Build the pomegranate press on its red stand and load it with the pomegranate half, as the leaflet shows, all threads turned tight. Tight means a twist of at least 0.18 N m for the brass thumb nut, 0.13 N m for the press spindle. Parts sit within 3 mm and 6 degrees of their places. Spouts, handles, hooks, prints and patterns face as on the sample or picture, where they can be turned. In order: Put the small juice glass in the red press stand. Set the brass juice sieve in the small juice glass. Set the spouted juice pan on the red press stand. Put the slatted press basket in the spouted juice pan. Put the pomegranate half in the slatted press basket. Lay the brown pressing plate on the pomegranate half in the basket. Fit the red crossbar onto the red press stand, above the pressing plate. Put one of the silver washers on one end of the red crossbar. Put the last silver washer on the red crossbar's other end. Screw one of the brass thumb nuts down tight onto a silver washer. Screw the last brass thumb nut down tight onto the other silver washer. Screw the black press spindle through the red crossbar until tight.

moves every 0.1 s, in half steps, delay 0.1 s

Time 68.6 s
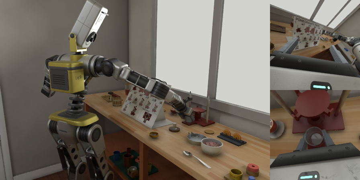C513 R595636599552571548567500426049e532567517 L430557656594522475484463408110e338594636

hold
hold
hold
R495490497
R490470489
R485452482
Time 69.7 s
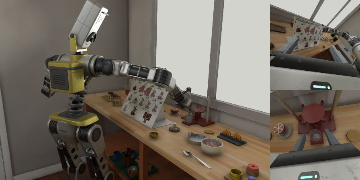C513 R593618595555571543563498422067e534549512 L430557656594522475484463408110e338594636

R542406522490526500500
R537404527490524502500
R530404534495522505500
R521404541497520507500
R510404549502516512514
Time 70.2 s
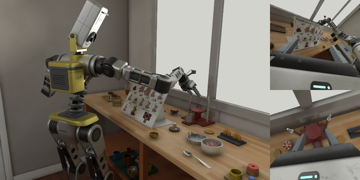C513 R603591602562575524544493410067e537561525 L430557656594522475484463408110e338594636

R495408558507508517500
R479422558513498518500
R467440548519488519500
R464464528523478517500
R467486509524472510500
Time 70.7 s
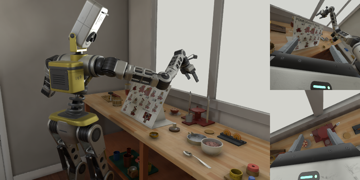C513 R600569616550582529541507409081e539559546 L430557656594522475484463408110e338594636

R476506490523468504500
R486518474522466501500
R502530461521468495500
R517538457518474489500
R525544454514480486500e477522443
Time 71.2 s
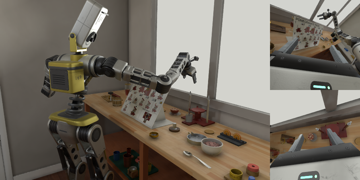C513 R595571612534574558565526429081e537561528 L430557656594522475484463408110e338594636

R525558443506490485500e468544454
R522574432500502486500e461554456
R512580423494514485500e452556453
R502580421490522485500e444558452
R489580421490528485500
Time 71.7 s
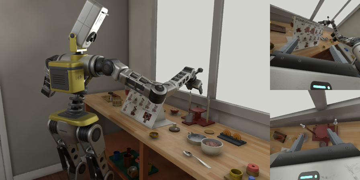C513 R600588596541566563572519433081e528572513 L430557656594522475484463408110e338594636

R482580422488532488500
R478574427488532488500
R476566435490532489500
R480550452493526493500
R487532468495516495500
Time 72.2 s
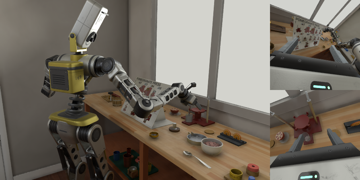C513 R595608575564565541551504414081e509587503 L430557656594522475484463408110e338594636

R493518483497508496500
hold
hold
hold
hold
B493500493
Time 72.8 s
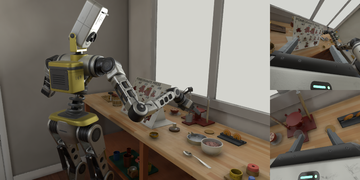C513 R594613571569564535544501410081e504591503 L430557656594522475484463408110e338594636

B479500479
R499500494 B464501462
R498498490500500500500 L499496492 B453502450
B448503444
L500500500 B449503446
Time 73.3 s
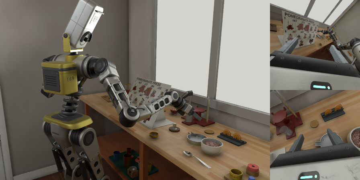C513 R587613540572564527535500406081e491591482 L433557642591522465474463411110e340594631

B457502453
B469501466
B485500483
R503502507 L500502504
hold
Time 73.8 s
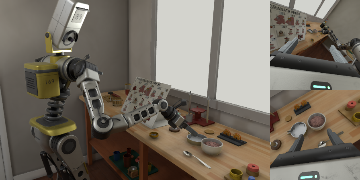C513 R570613495575564516520501402081e467591453 L434557620585522452461463415110e341594624

hold
hold
hold
hold
R486506513500494500500
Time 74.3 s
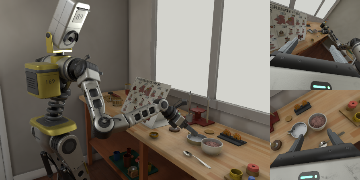C513 R572613497575564516521500402081e468591454 L434557621585522452461463415110e341594624

R471514528499488503500
R454524544499480503500
R440528557499474503500
R429532563500472504500
R428534566498472505500
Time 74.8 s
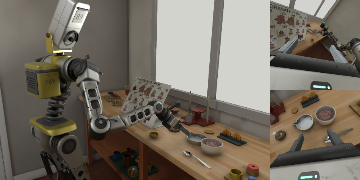C513 R562618506571565526534500406081e463592453 L434557621585522452461463415110e341594624

R428534566498470505500e482496488
R428532566497470503500e486492489
R429532563497470503500
R429534563499470503500
R435532557499472503500
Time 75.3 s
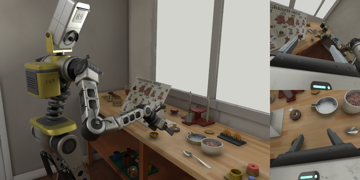C513 R542627524559569542559499419081e458591451 L434557621585522452461463415110e340594624

R445524548497478503500
R460518537499484503500
R474512525499488503500
R487506510
hold
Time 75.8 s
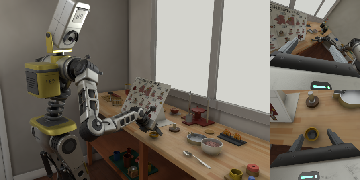C513 R529633536548571552573500432081e457592451 L434557621585522452461463415110e340594624

R500500500
hold
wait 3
R500506509
R498512520
R502518521
